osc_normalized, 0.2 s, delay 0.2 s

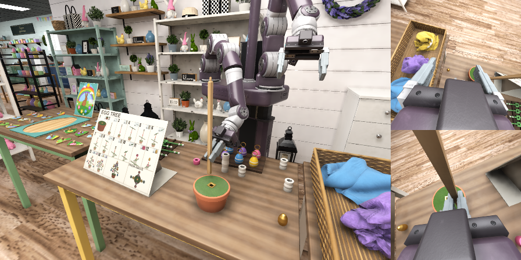R 476 200 920, 83 7 -56, 8 -100 -1, 11. L 351 415 1219, 68 30 -67, 41 -91 1, 94. Base. Camera 934 618 1269, -63 -68 -36, -73 68 -1

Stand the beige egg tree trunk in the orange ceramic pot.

[0.019, 0.022, -0.003, 0.000, 0.000, 0.000, 1.00, 0.000, 0.000, 0.000, 0.000, 0.000, 0.000, -1.00, 0.000, 0.000, 0.000]
